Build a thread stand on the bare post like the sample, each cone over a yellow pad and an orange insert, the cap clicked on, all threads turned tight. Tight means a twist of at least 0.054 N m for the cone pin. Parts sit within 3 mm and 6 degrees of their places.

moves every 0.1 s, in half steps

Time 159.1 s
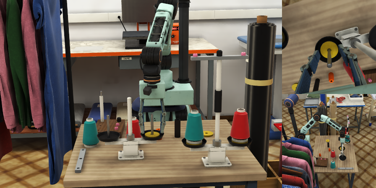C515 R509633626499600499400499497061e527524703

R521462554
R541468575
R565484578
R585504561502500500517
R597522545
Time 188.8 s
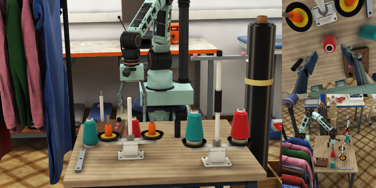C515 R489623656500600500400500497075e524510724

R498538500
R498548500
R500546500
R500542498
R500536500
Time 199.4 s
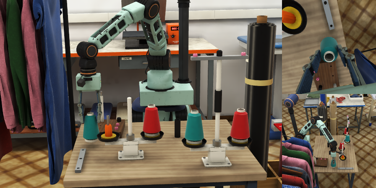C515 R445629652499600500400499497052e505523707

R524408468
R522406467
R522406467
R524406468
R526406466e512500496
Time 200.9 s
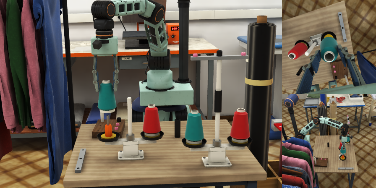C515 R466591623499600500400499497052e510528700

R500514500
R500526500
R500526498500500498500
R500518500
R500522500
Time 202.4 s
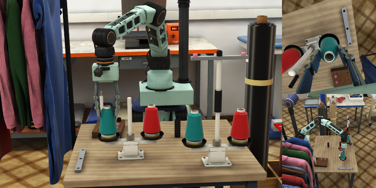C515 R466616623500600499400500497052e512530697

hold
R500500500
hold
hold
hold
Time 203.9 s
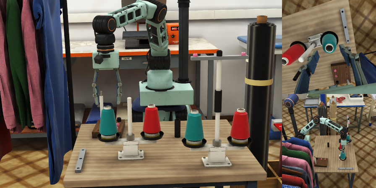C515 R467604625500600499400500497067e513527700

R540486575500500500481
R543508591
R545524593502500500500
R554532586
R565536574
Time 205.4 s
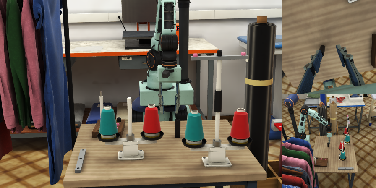C515 R529629671499600500400499497048e530504740

R563530534
R542520525
R517508510
hold
hold
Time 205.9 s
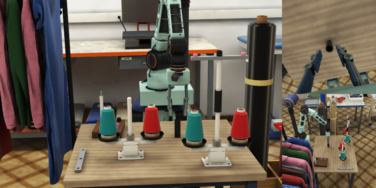C515 R537633675500600500400500497048e533504741

hold
R498516500
R498532500
R500538500
R500536500
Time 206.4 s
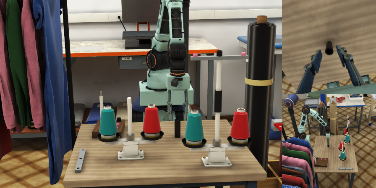C515 R537639675500600501400500497048e535506737

R500534502
R500530502
R500520500
R500512498
R500506500
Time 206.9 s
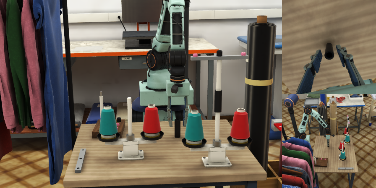C515 R537645675500600500400500497048e537508732

R500502500
hold
R500500500500500500470
hold
hold
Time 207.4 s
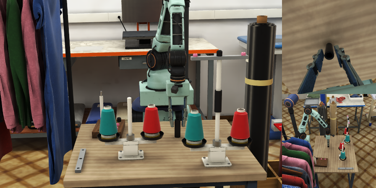C515 R537645675500600500400500497030e537508732

hold
hold
hold
R500498500
R500492500500500500490
R497482496
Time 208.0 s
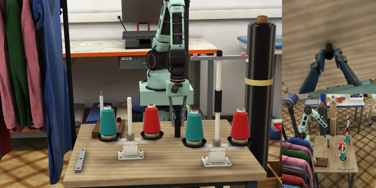C515 R537644675500600500400500497025e537508733

R481462480
R465442462
R453428452500500500500
R448424446
R446422443
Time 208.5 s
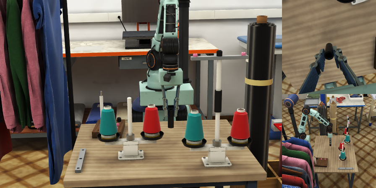C515 R527629665500600500400500497024e532506736

R448422444
R448422446
R446422445
R448424444
R448422444
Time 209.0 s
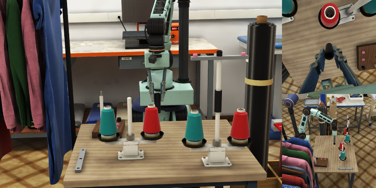C515 R513607650500600500400500497024e529507731

R448420444
R448422443
R448422443
R446424443e488532441
R444432441e481540432
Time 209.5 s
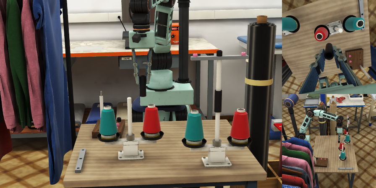C515 R500587636500600501400500497024e526513718

R443444437
R446478441
R457510451
R476516471
hold
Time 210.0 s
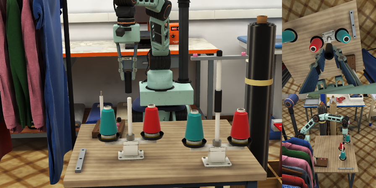C515 R486580622500600501400500497024e518525702

R500500500
hold
hold
hold
R503510508
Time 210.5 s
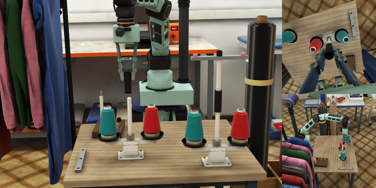C515 R486580622500600500400500497024e518524702

R504518516
R504522514
R503522508
R502520502
R500516500
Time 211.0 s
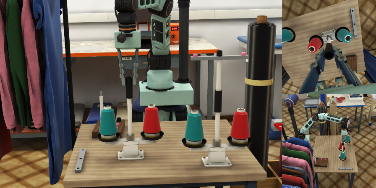C515 R487586624500600500400500497024e520522706

R498522500
R500530500
R500532500
R500532498
R500524500
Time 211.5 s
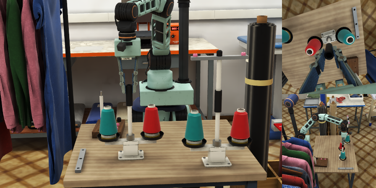C515 R487594624500600500400500497024e521522705

R500516500
hold
hold
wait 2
R500502500500500500515
hold
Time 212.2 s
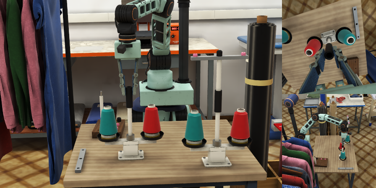C515 R487595624500600500400500497028e521522705

hold
hold
hold
hold
R500490500
R500474500
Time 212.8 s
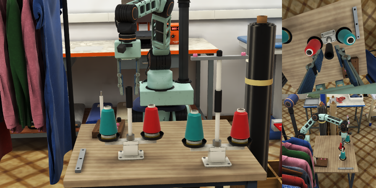C515 R487594624500600500400500497040e521522705

R500458500
R500452500
R490456515498500500500
R474464544494498499500
R457480568492496499497
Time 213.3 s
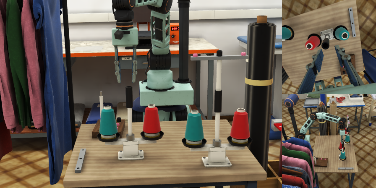C515 R483583630500600497400500496040e520518710

R446502578490494499497
R444522578490494499497
R442528581490496499497e493466570
R442532581490496499500
R444534578492494499500
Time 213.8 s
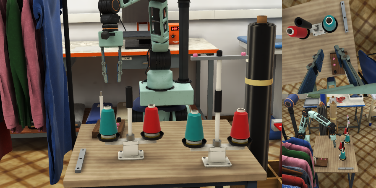C515 R468589652501599487400500491037e517507731

R440534579492494501500
R442532577492496501500
R444532580490496499500
R446532580490496499500
R449532582492494499500
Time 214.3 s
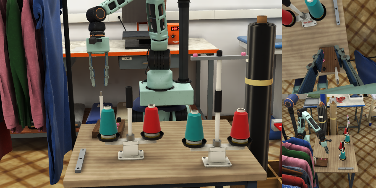C515 R453598674503597478401500486037e513503744

R453530583492494499500
R461528588490496499500
R474526594490496499500
R491522596492494499500
R513514595494496499500
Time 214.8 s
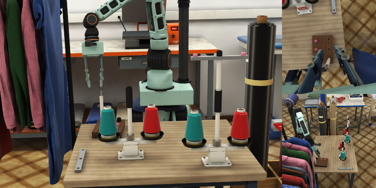C515 R446605699505595469402499481037e512502756

R526512585494496499500
R525512567496496499500
R516512540
R506506515500500500500
hold
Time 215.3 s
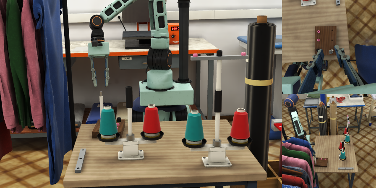C515 R450608711506594465402499479037e516501770

hold
R498520500502500500500
R496540503504500497500
R498550500
R498552500
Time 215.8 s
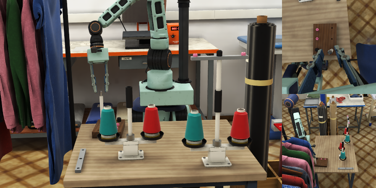C515 R450615711508594467402501479037e514501762

R500552500
R500552498
R500546498
R500540500
R500528502
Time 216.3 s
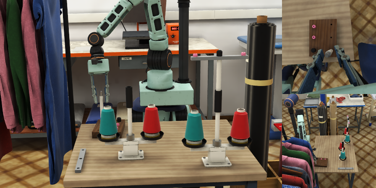C515 R450629711508594467402501479037e508503750

R500516500
R500506500
hold
hold
R500500500500500500472
hold
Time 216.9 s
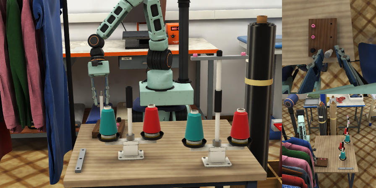C515 R450630711508594467402501479033e507503748

hold
hold
hold
hold
R500496500
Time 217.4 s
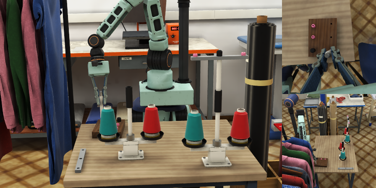C515 R450630711508594467402501479014e507503748

R500484500
R500468500
R500462500
R499458496
R489450479500502500500
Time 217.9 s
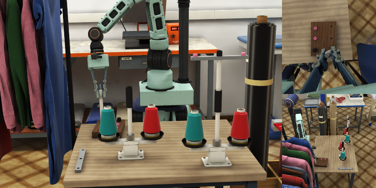C515 R450621711507594467402500480014e511502755

R476446459
R463452434500502500500
R455462419
R454466411498504500500
R455464409
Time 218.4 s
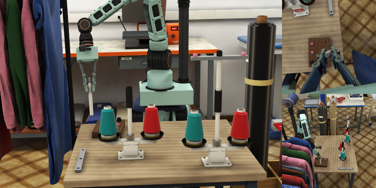C515 R439609691507594468402501482014e508504745

R466458410498504502500e490516441
R477450408498506502500e497514450
R500444411
R515438419498504500500
R532436427498506500500
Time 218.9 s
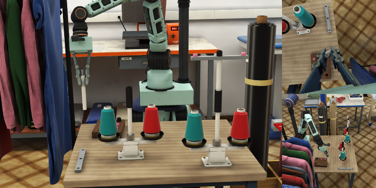C515 R437594667505594467401500486014e508507734

R545434431
R554434436500504500500
R561434441500504498500
R565438447498504498500
R568438452498504500500
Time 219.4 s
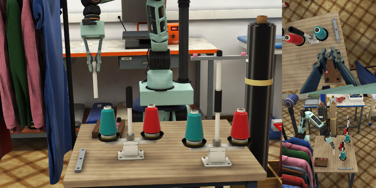C515 R454577651503594467400500491014e514506735

R568436454500504500500
R568438454
R570440452500502498500
R572440450500504500500
R569446446500504500500e521510473
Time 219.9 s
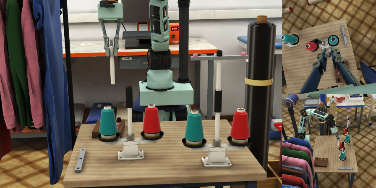C515 R473560638502594467400500494014e518505735

R569456440498504498500e521514463
R555476442498504500500
R537492448500504500500
R518502469
R505502489
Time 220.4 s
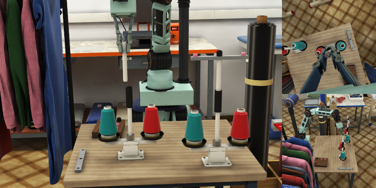C515 R484556625501595467400500497014e522509725

hold
hold
R510508499498500500500
R518516498496500501500
R518518498496498501500
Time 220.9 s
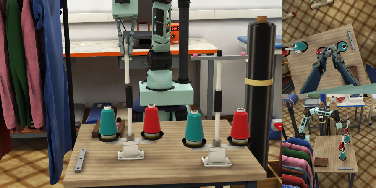C515 R486558625501594465400500497014e523508727

R510520499
R502518500
R500516500
R500520500
R500528500
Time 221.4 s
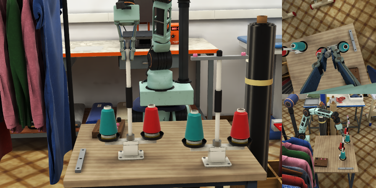C515 R487563625501594465400500496014e523508729

R500532500
R500530500
R500524500
R500516500
hold
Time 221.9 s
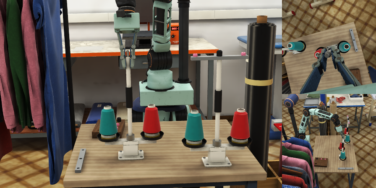C515 R487570625501594465400500496014e524508729

hold
hold
R500500500500502500517
hold
hold
